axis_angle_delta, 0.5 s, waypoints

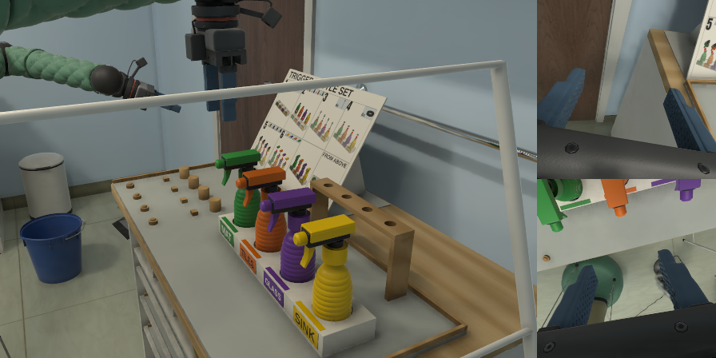R 767 -223 314, 1 0 -100, 32 -95 0, 60. L 646 503 149, 91 10 -40, 12 -99 1, 78. Base. Camera 751 -969 498, 11 92 -38, 99 -12 0

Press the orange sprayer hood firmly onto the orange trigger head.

right position: -3.9 -1.4 0.4; rotation: -0.05 1.00 0.07 0.5
left position: 0.1 0.0 -0.1
